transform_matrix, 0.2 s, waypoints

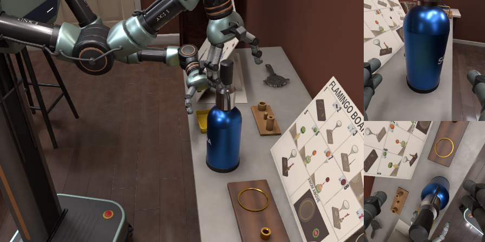R 705 -131 359, 30 3 -95, -74 -63 -25, 104, tips 0 -61 146, 12 60 147, -12 60 146. L 620 40 134, 45 -85 -26, -88 -47 0, 119, tips 0 69 146, 12 -67 147, -12 -67 147. Base. Camera 747 -961 815, -17 79 -59, 98 19 -3
right matrix: 0.605 -0.736 0.304 0.705 -0.778 -0.627 0.028 -0.131 0.170 -0.253 -0.952 0.359; gripper: 0.104; thumb: 0.000 -0.061 0.146; index: 0.012 0.060 0.147; middle: -0.012 0.060 0.146
left matrix: 0.120 -0.885 0.450 0.620 -0.231 -0.466 -0.854 0.040 0.966 -0.001 -0.260 0.134; gripper: 0.119; thumb: 0.000 0.069 0.146; index: 0.012 -0.067 0.147; middle: -0.012 -0.067 0.147
base: 0.000 0.000 0.000

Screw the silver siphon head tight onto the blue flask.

right matrix: 0.615 -0.676 0.406 0.706 -0.752 -0.658 0.044 -0.150 0.238 -0.332 -0.913 0.382; gripper: 0.105; thumb: 0.000 -0.062 0.146
left matrix: 0.120 -0.885 0.449 0.610 -0.227 -0.465 -0.856 0.059 0.967 0.001 -0.256 0.141; gripper: 0.118; thumb: 0.000 0.068 0.146
